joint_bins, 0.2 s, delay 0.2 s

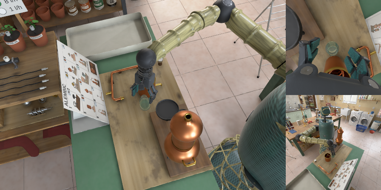R joints 101 12 90 96 105 79 -19, 649 231 910, -5 22 -98, 98 22 0, 85. Torso joints 471. Camera 197 649 1903, 39 -36 -85, -75 -66 -6

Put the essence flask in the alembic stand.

123 127 123 129 123 122 128 193 128
